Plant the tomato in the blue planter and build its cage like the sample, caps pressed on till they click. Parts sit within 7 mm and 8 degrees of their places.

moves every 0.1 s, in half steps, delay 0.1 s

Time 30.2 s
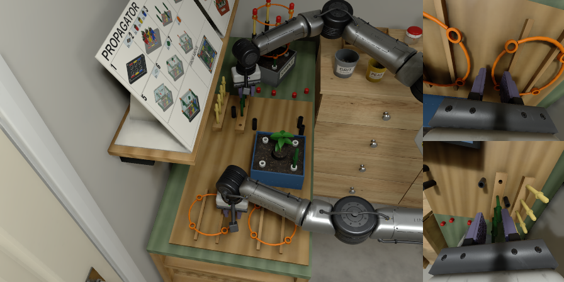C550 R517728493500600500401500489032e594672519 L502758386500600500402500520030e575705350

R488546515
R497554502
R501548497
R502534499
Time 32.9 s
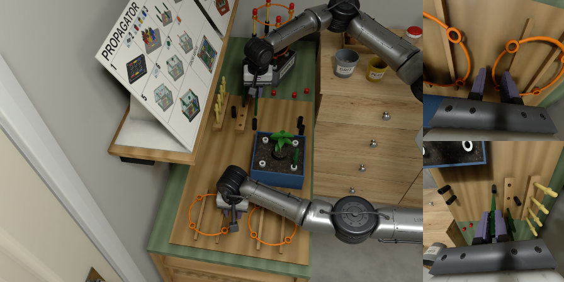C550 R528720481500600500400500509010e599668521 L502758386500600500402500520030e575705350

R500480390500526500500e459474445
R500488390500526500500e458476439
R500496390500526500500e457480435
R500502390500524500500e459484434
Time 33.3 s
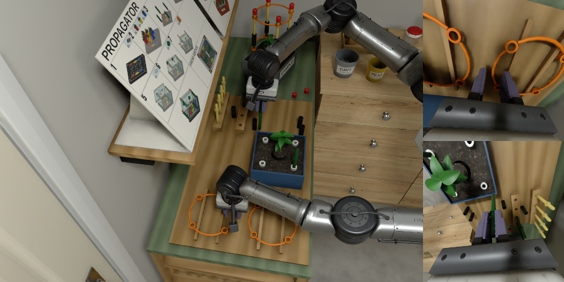C550 R529715457500600501404500527010e591661510 L502758386500600500402500520030e575705350

R500510390500520500500e458490429
R498514396498516501500e463492429
R498512420497510499500
R498508449500506500500
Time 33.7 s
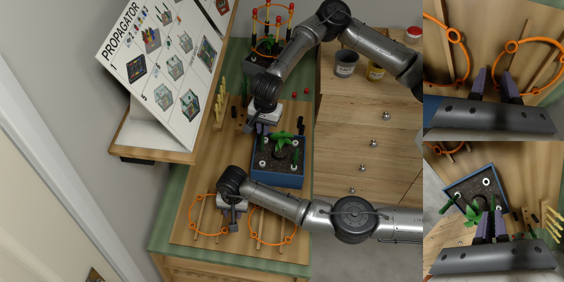C550 R529716434500600501409499542010e582658495 L502758386500600500402500520030e575705350

R499504477500502500500
hold
hold
hold
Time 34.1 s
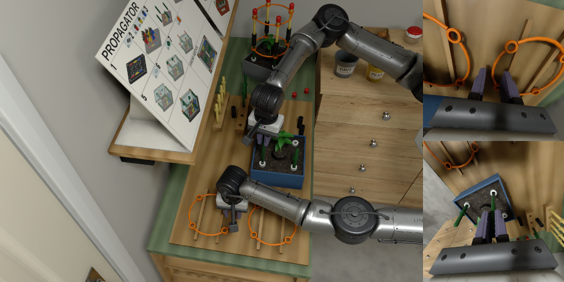C550 R529718427500600500410500544010e579659489 L502758386500600500402500520030e575705350

R498510501
R497520499498500501500
R500528500
R500534500
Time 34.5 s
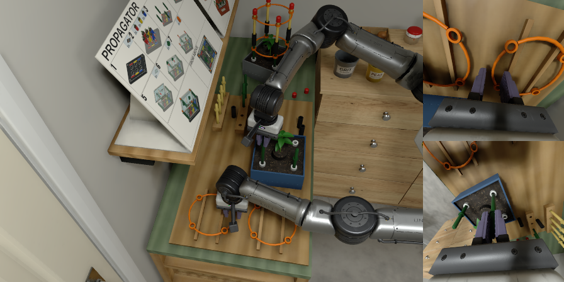C550 R528720427500600500410500544010e579660490 L502758386500600500402500520030e575705350

R500542500500500500500e493514497
R500546500e493516497
R500542500e492520498
R500534500e494514499
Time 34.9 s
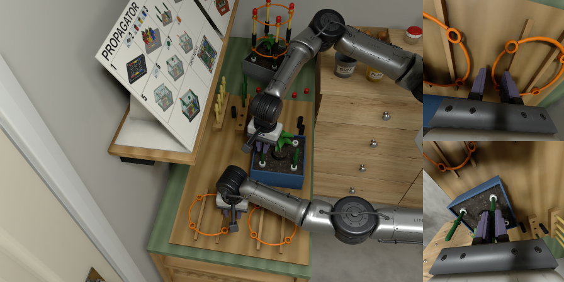C550 R528728427500600499410500544010e578663489 L502758386500600500402500520030e575705350

R500520500
hold
hold
hold
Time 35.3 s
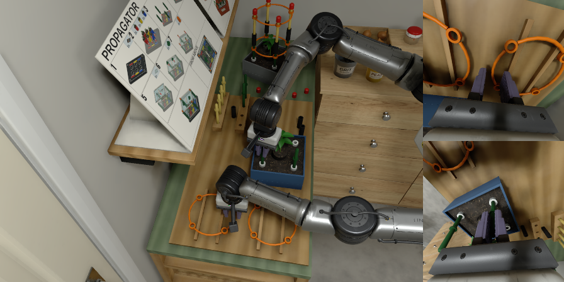C550 R528732427500600499410500544010e577665489 L502758386500600500402500520030e575705350

R501504502500500500518
hold
hold
hold
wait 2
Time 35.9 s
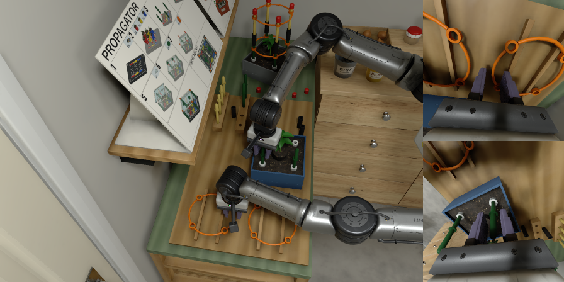C550 R528733427500600499410500544028e577666489 L502758386500600500402500520030e575705350

R499488498
R500472500
R499454503
R499442506
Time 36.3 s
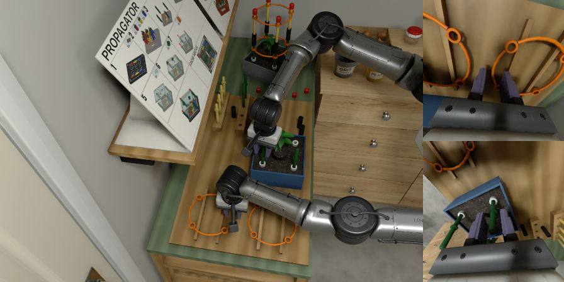C550 R528730427500600499410500544028e577664489 L502758386500600500402500520030e575705350

R499440524500502500504
R502448558500504500500e529476541
R509466587500506500500e542482564
R519486602500508500500
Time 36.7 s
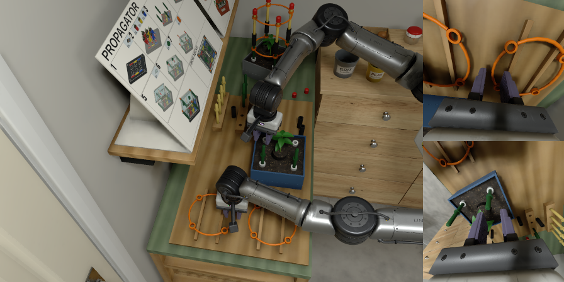C550 R529717435500600499411500546029e584659498 L502758385500600500402500519030e575705350

R526506605502510499500
R529518603502510499500
R524528602500510500500e551520570
R515532603500510500500e548522562
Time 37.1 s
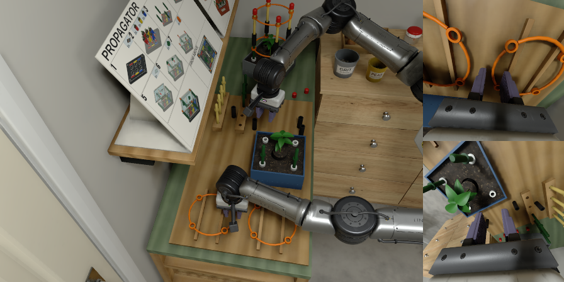C550 R533718455500600500414500551032e592661512 L502758386500600500402500520030e575705350

R503530603500510500500e542526554
R492526604500510500500e536528544
R477522604502510499500e524524530
R466516601502510499500e514520517
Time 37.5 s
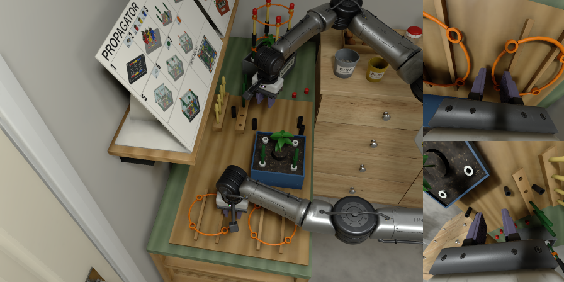C550 R534724478500600499418500558032e602667524 L502758386500600500402500520030e575705350

R454508597501510502500e502514506
R444506594501508502500e487514494
R444506582500508500500e476512485
R447510566500506500500
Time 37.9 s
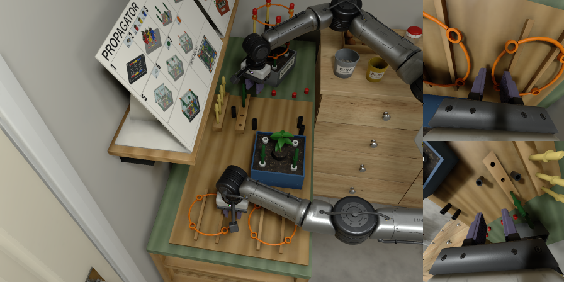C550 R525727500500600500423500563032e602671525 L502758386500600500402500519030e575705350

R461522542501504502500
R482544517
R496556501
R501552497
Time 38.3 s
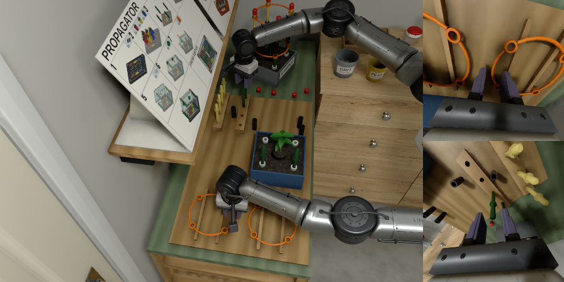C550 R517732510500600499425500566032e597674522 L502758386500600500402500520030e575705350

R500534500e495526503
R498514501
hold
hold
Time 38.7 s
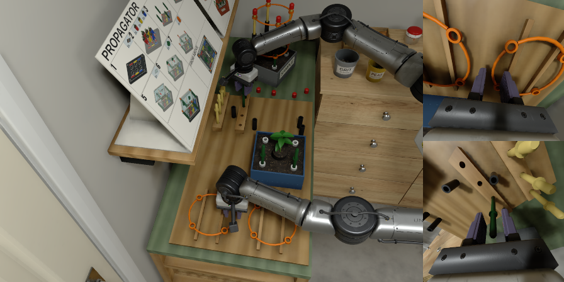C550 R517740510500600500425500566032e597679523 L502758386500600500402500520030e575705350

hold
R500500500500500500468
hold
hold
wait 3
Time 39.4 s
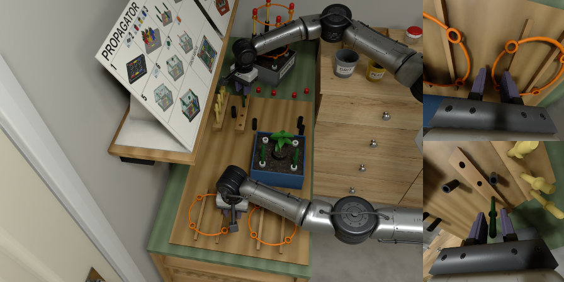C550 R517740510500600500425500566022e597679523 L502758386500600500402500520030e575705350

hold
hold
R500490500
R500474500
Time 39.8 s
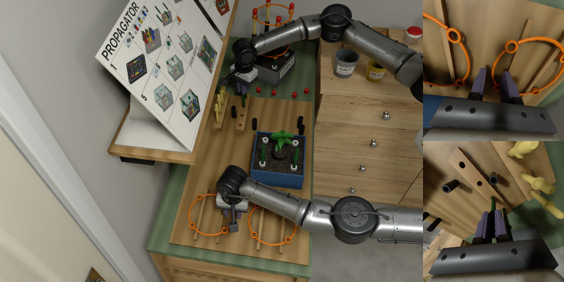C550 R517740510500600500425500566010e597679523 L502758386500600500402500520030e575705350

R502460496
R508454490500504500500
R520456472502508499500
R538458444500512500500
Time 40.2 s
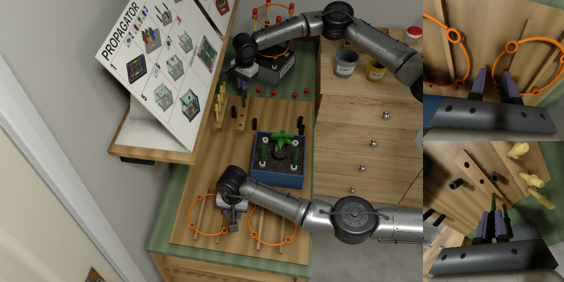C550 R519731508499600500426500567010e599675524 L502758386500600500402500520030e575705350

R553462424499516498500e526472514
R559464416499516498500e524472511
R561468414499516498500e519474507
R560472413499514498500
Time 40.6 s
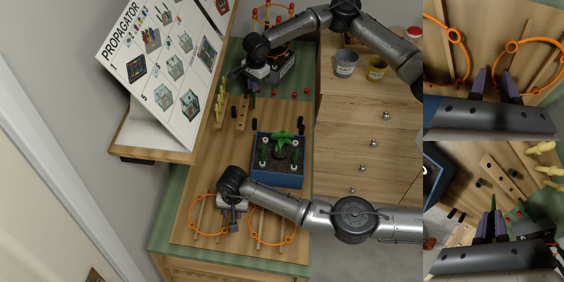C550 R528724494499600500433499574010e603671526 L502758386500600500402500519030e575705350

R561474410499514498500
R561476410499518498500
R562478409499524498500
R562484409499530498500e490472481
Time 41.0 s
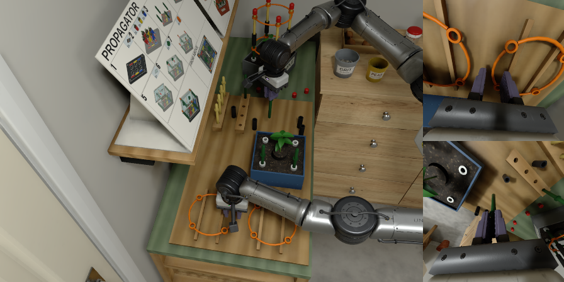C550 R541718475500600500442500582010e605667526 L502758386500600500402500519030e575705350

R561492407500530500500e486468475
R559502408499528498500e479474471
R549508422499522498500e477478469
R535510444499514498500
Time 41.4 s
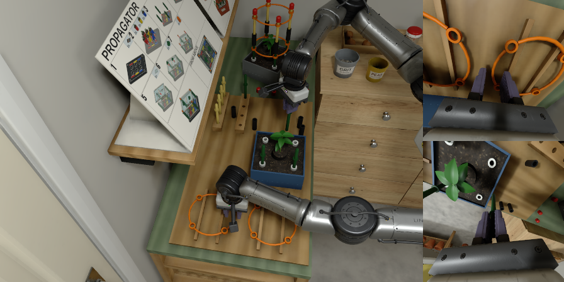C550 R555716456500600500461499592010e602661521 L502758386500600500402500519030e575705350

R520508465499508498500
R507504486
hold
hold
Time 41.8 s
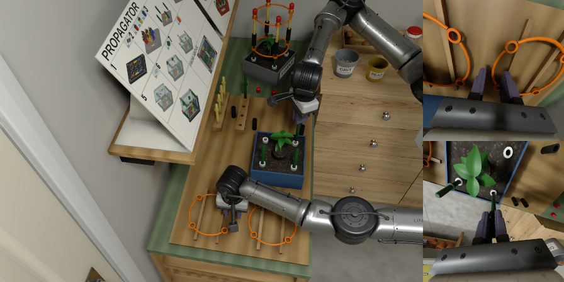C550 R560718447501600500468500595010e599659518 L502758386500600500402500520030e575705350

hold
R500510500499500503500
R500518500
R501528502498500501500
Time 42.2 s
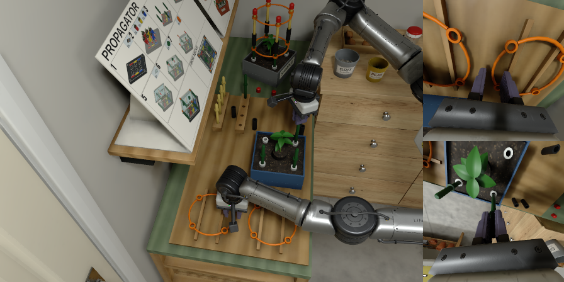C550 R560719447500600500468500595010e599659518 L502758386500600500402500520030e575705350

R500534500
R500542500
R500546500
R500542500
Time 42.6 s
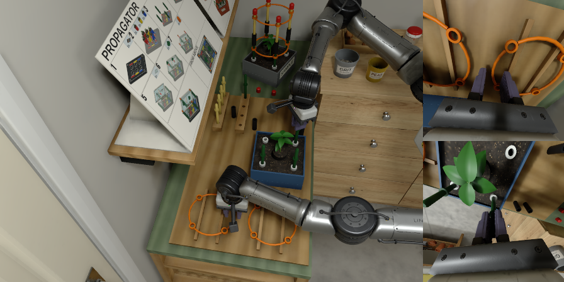C550 R560727448499600499468501595010e598663518 L502758386500600500402500519030e575705350

R500532500e492508496
R502518499
R500506500
hold
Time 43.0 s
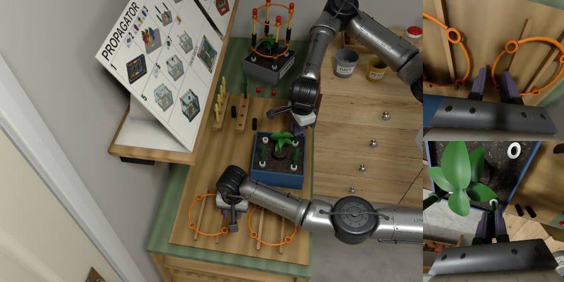C550 R560733447499600499468500595010e596665518 L502758386500600500402500520030e575705350

hold
R500504500501500502518
hold
R500504500500500500500
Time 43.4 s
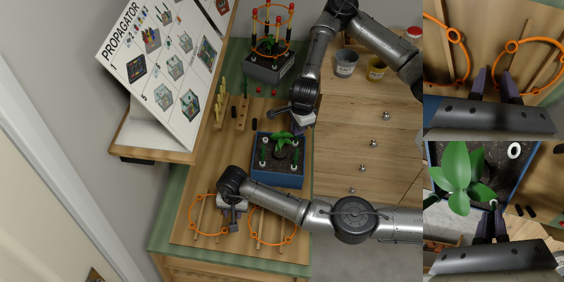C550 R560733447499600500468500595010e596665518 L502758386500600500402500520030e575705350

hold
hold
hold
R500496500
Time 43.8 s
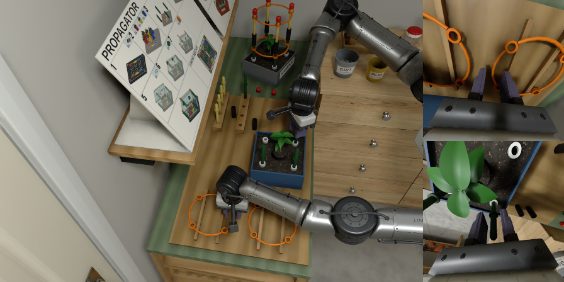C550 R560733447499600499468500595028e596665518 L502758386500600500402500520030e575705350

R500480500
R501462502
R498444504
R489436509500498500504
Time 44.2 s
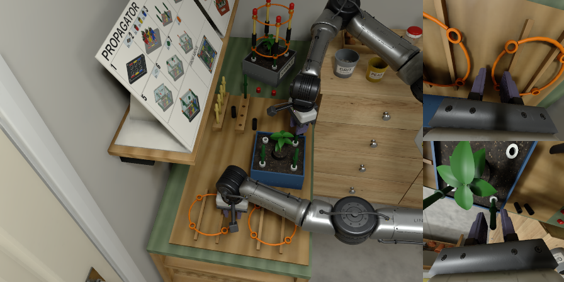C550 R560726448499600499468500595028e598663518 L502758386500600500402500520030e575705350

R465452530
R440480551500496500500e509502511
R425502564500494500500e503510508
R420514567500494500500
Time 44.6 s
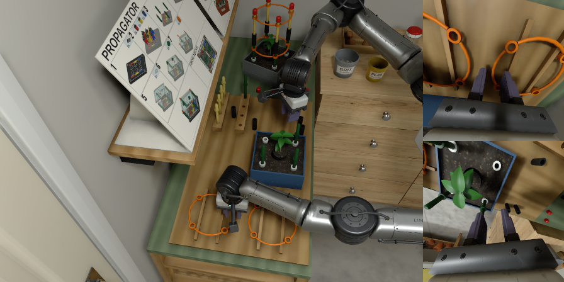C550 R551719455499600499465501594032e600662520 L502758386500600500402500519030e575705350

R418522568500494500500
R418524568501494502500
R419524570501494502500
R420524572503494501500e477516484
